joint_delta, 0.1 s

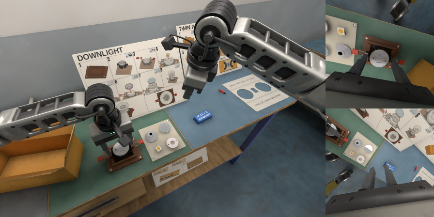R joints 76 21 -66 100 -114 100 -10, 475 -31 1022, 28 11 -95, 95 -16 26, 26. L joints 50 48 -66 119 -116 95 -83, 360 181 861, 0 0 -100, -55 84 0, 68. Torso joints 431. Base. Head 6 46. Camera 120 8 1305, 69 7 -72, 11 -99 0

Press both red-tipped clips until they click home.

L493496492490488488488500 B500500500 E500500
